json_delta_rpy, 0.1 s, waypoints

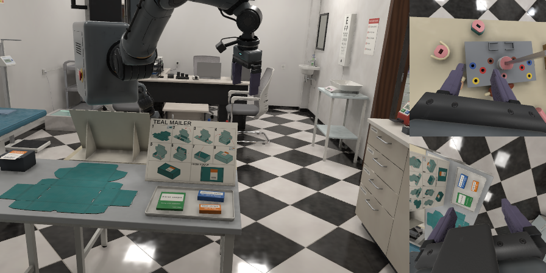R 374 -359 516, 12 19 -97, 2 -98 -19, 94. L 393 626 115, 40 36 -84, 74 -67 6, 56. Base. Camera -249 -1339 681, 43 86 -28, 90 -43 4

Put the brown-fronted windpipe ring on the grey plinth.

{"right": {"position": {"x": 0.1, "y": -0.1, "z": -0.7}}, "left": {"position": {"x": -71.0, "y": 45.7, "z": -7.2}, "rotation": {"roll": 0.1, "pitch": 6.1, "yaw": 29.5}, "grip": 0.62}, "base": {"forward": -0.3, "left": -0.1, "turn_left": 0.0}}
